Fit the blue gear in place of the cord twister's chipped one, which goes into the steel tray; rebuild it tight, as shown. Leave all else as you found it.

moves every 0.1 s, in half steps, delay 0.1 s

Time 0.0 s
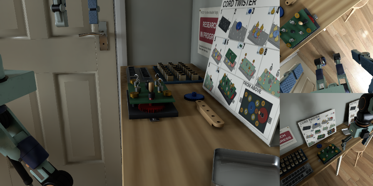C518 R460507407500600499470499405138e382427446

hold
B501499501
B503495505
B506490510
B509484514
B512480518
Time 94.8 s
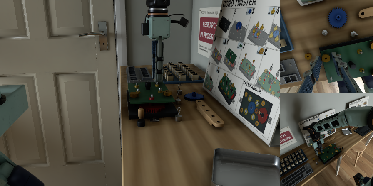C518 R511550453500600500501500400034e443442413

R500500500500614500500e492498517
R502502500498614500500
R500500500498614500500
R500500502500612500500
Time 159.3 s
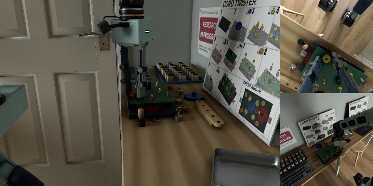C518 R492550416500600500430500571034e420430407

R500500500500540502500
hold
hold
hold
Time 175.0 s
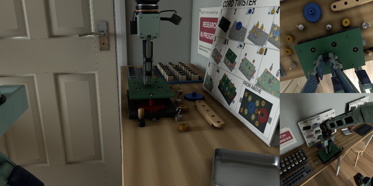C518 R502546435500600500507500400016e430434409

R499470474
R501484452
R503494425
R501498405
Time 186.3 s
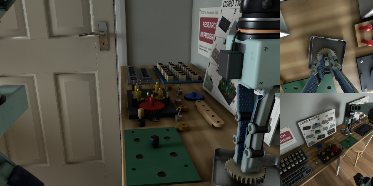C518 R537556337500600500507500400013e460461372

R500510500
R500510500
R500512500
R500512500
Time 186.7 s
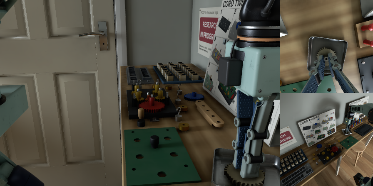C518 R537558337500600500507500400013e460462372

R500500500
hold
hold
hold
hold
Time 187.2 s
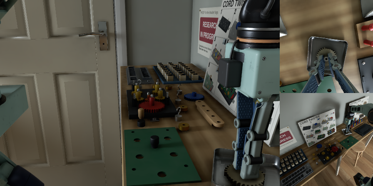C518 R537558337500600500507500400013e460462372

hold
R500500500500500500513
hold
hold
hold
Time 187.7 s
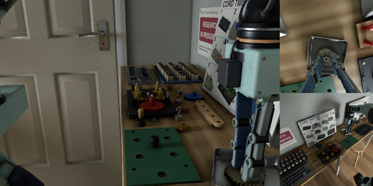C518 R537558337500600500507500400026e460462372

R500498500
R500478500
R500454502
R500450516
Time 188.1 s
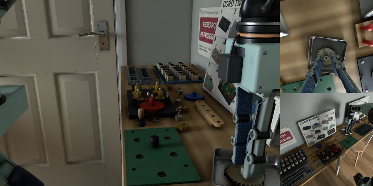C518 R537555337500600500507500400026e460462372

R502464536
R503480566
R501494590
R500500602
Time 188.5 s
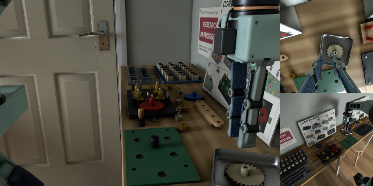C518 R537548350500600500507500400026e457455379

R503500606
R503500606
R503500608
R501500610
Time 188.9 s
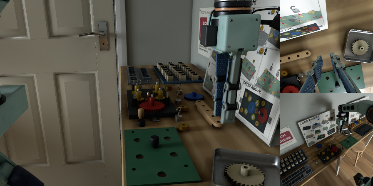C518 R538548371500600500507500400026e456452387

R501498608
R501500608
R501502608
R503500606
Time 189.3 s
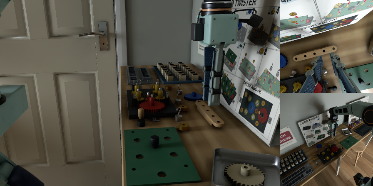C518 R538548395500600500507500400026e455450397

R503498606
R501500610
R501502610500500502500
R503500606
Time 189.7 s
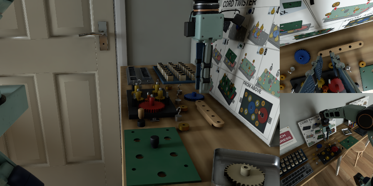C518 R539548422500600500507500400026e456452409

R504500596
R502502576
R501506548
R500506524
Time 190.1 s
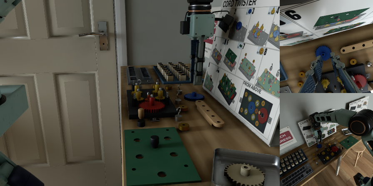C518 R539548438500600499507499400026e457455416

hold
hold
hold
R498522498
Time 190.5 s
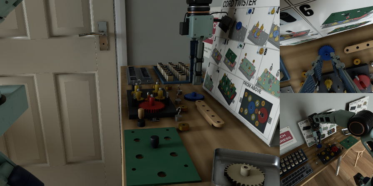C518 R539549440500600500507500400026e457456417

R498544498
R500548498
R500538500
R498520500
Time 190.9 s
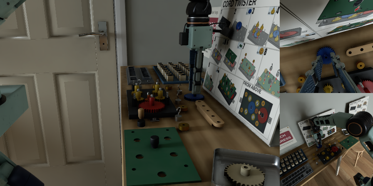C518 R539557439500600500507500400026e459458417

R498508500
hold
hold
R500500500500500500474
hold
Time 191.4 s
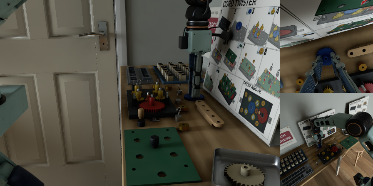C518 R539559439500600500507500400026e459458418

hold
hold
hold
hold
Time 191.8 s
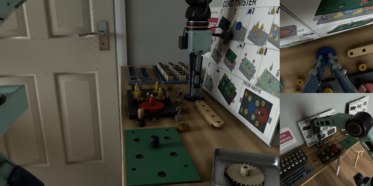C518 R539559439500600500507500400013e459458418

R500486500
R500460500
R498436500
R494426501500498500500
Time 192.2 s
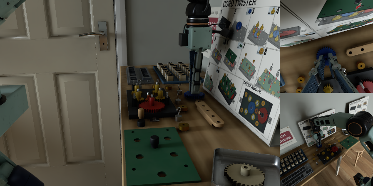C518 R539555439500600500507500400012e458457417

R478434498500496500500
R455456494500496500500
R431476491500496500500
R408490487500496502500
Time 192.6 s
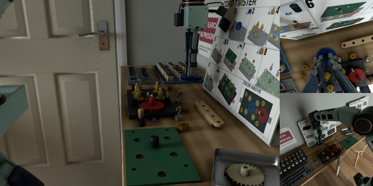C518 R534542439501600500509500400012e451450415

R396498484500496502500
R396500486500496502500
R410504489498496502500
R435510490
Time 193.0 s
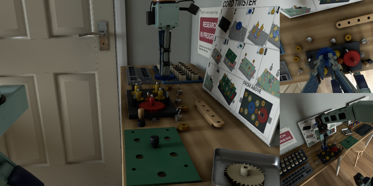C518 R512541436501600501512501401012e434437411

R459524494500498502500
R484538498500498502500
R496536498
R500518500
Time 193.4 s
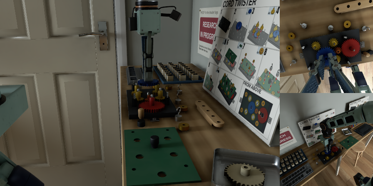C518 R502546435500600500514500401012e429434410

hold
R500500500
hold
R500502500
R500506500500502500500
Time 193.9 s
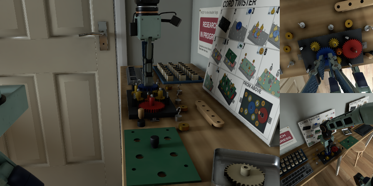C518 R502548435500600500514500401012e430434410

R500512498500504500500
R500512498
R500510500
R500510500
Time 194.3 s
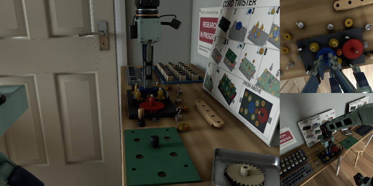C518 R502550434500600500513500401012e431435411

R500512500
R500510500
R502512500
R500512498
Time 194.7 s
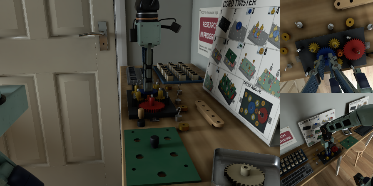C518 R502553435500600500513500401012e432435411

R500512498
R500510500
R502510500
hold
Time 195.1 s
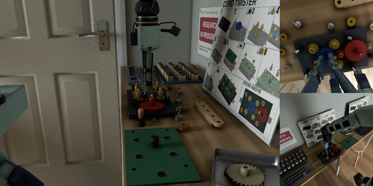C518 R502555435500600500513500401012e433436411

R500500500
hold
hold
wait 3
R500500498500500500513
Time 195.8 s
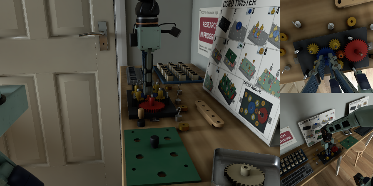C518 R502556435500600500513500401012e433436411

hold
hold
hold
R500498502
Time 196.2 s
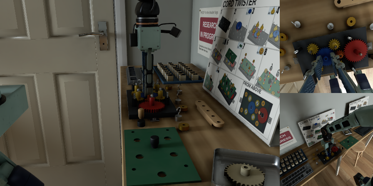C518 R502556434500600500513500401026e433436411

R500476502
R500454500500500500504
R500448496
R501454490
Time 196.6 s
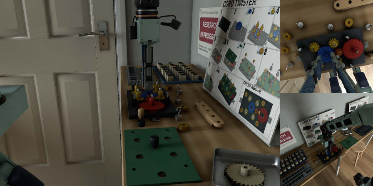C518 R502549434500600500513500401028e431435410

R501472468500502500500
R500490444
R502500417500502500500
R503500405500502500500
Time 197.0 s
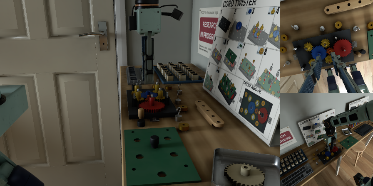C518 R502544425500600500512500401030e427433407

R500500400
R500500398500502500500
R500500396
R500500396498502500500
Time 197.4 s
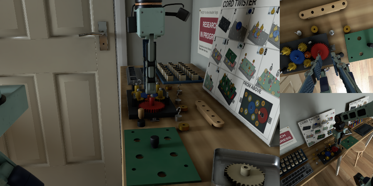C518 R502544403500600501510501401030e425431401

R502500397498504500500
R502500399
R500500400
R500500403498502500500
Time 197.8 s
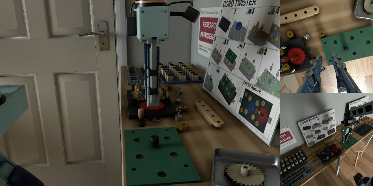C518 R502544380500600501509501400030e426432395

R502502419
R500508444500502500500
R501520470
R501530488
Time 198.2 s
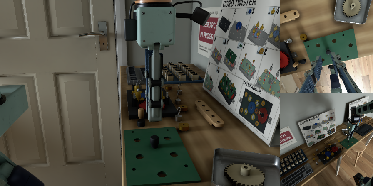C518 R502545364500600501507501400030e429433390

R500524500
hold
R500500500
hold
R500502500
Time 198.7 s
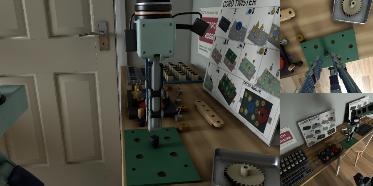C518 R502549363500600500507501400030e431434390

R500522500
R500544500
R502550500
R500540500
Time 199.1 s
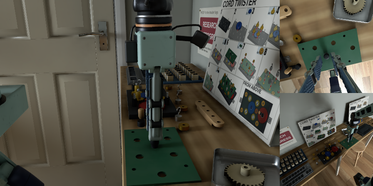C518 R502555363500600501507501400030e434436389

R500522500
R500508498
hold
R500500500
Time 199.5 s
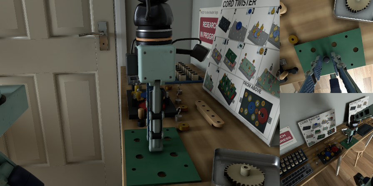C518 R502560363500600501507501400030e437437388

R500500500498500500470
hold
hold
hold
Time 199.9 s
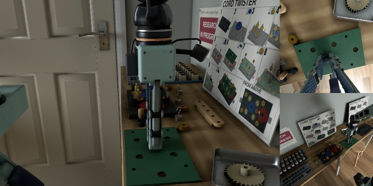C518 R502560363500600500507500400017e437437389

hold
hold
R500496500
R500476500
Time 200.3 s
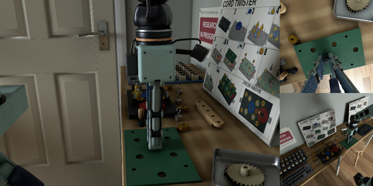C518 R502560363500600500507500400016e437437389

R500448500
R500428502
R502424504
R501438514
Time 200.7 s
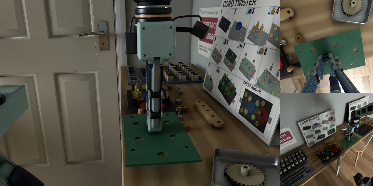C518 R502548364500600500507500400016e432435390

R499460532
R500482560
R500492584
R498498599
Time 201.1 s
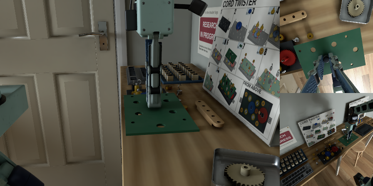C518 R503541376500600499507499400016e426432394

R499498607502500500500
R499498609
R499500607
R499500607
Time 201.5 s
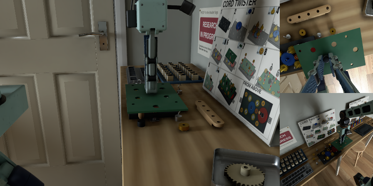C518 R502541397500600500507500400016e424431398

R499498607
R499498607
R499498607
R499500591
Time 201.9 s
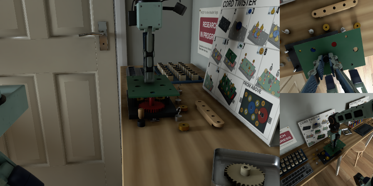C518 R502541420500600500507500400016e425431404

R499502574
R499514546
R500524522
R501520506
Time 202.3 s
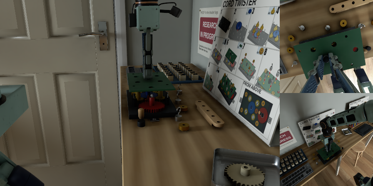C518 R502543434500600500507500400016e427433409

hold
hold
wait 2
R500500500
R500506500
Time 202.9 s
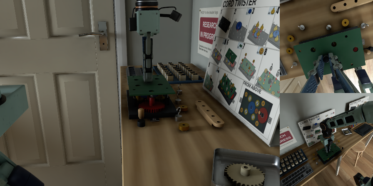C518 R502545435500600500507500400016e428434409

R500510500
R500510498
R498510498
R500510500
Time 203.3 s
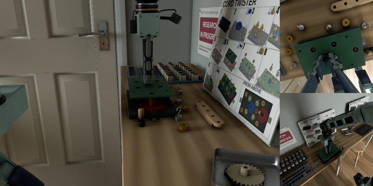C518 R502547435500600500507500400016e429434410

R500510500
R500508500
R500508500
R500510500
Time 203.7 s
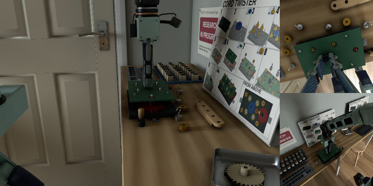C518 R502549435500600500507500400016e430435410

R500508500
hold
R500502500
hold
hold
R500498500
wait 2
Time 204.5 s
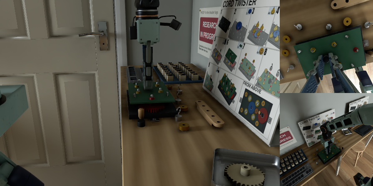C518 R502551435500600500507500400016e431435410

hold
R500500500500500500513
hold
hold
hold
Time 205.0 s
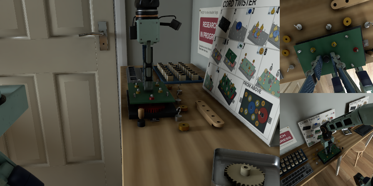C518 R502551435500600500507500400030e431435410

R500494500
R500476500
R502460498500500500504
R505464485
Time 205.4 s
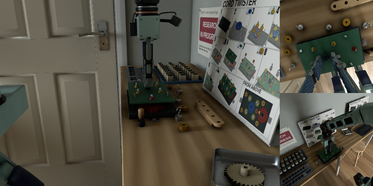C518 R502547435500600500507500400029e430434410

R511478469
R521492446
R529498425
R533500410
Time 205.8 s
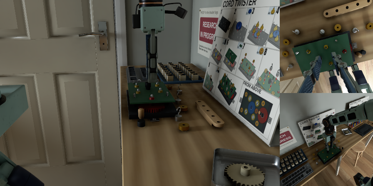C518 R506543426500600500507500400033e429433407

R535500406
R535500406
R535502406
R535500406
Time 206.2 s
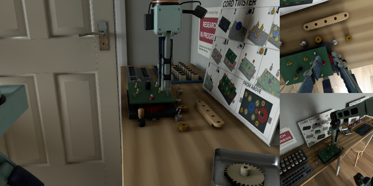C518 R513543405500600501507501400033e433435402

R533502408
R529504425
R521512446
R513524469
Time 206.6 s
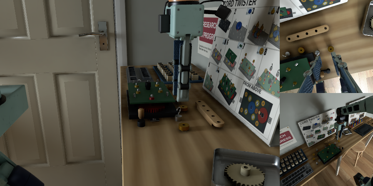C518 R520543387500600501507501400033e439438396

R507530485
R502518496
hold
hold
